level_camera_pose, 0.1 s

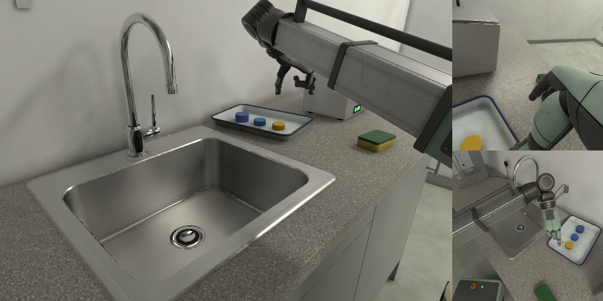R 195 213 864, 1 95 30, 100 0 -3, 54, tips 15 0 124, 14 94 125, 7 44 74, -10 40 66. Camera 1274, 0 42 91, 100 1 0
R549553466501595530600500497054t500500500i500500500m500500500r500500500

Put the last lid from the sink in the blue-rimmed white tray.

done
